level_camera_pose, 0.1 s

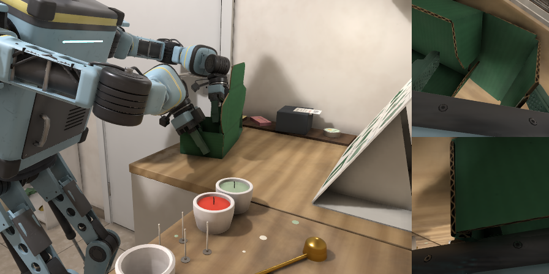R 5 310 871, 53 83 -19, 33 0 94, 9. L 55 286 1087, 6 91 -41, 31 38 87, 110. Base. Camera 1185, 0 30 95, 100 -1 0
R501577468553583481533500594009 L514571522506591459531538587110 B500500500

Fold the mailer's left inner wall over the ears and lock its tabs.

R501580467555581479534502594007 L513568520506587451530545584110
